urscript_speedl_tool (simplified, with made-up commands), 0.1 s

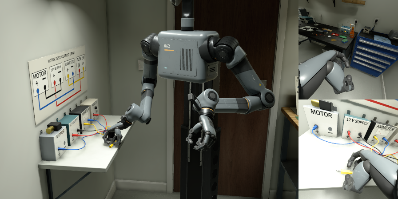R -211 684 1554, -15 92 -35, -85 6 52, 11, tips 17 27 107, 26 66 109, 6 44 75, -13 41 67. L 158 494 1087, -61 76 -23, -49 -13 86, 12, tips 17 -27 107, 26 -66 109, 6 -43 75, -13 -40 67. Base. Camera 1611, 0 27 96, 100 1 0

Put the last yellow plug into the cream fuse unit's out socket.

right: speedl(in_tool([-0.014, -0.002, 0.030, 0.00, 0.00, 0.00]), a=5)
right: rq_move(225)
right: set_thumb([0.000, 0.000, 0.000])
right: set_index([0.000, 0.000, 0.000])
right: set_middle([0.000, 0.000, 0.000])
right: set_ring([0.000, 0.000, 0.000])
left: speedl(in_tool([0.000, 0.000, 0.000, 0.00, 0.00, 0.00]), a=5)
left: rq_move(224)
left: set_thumb([0.000, 0.000, 0.000])
left: set_index([0.000, 0.000, 0.000])
left: set_middle([0.000, 0.000, 0.000])
left: set_ring([0.000, 0.000, 0.000])
set_base([0.000, 0.000, 0.00])
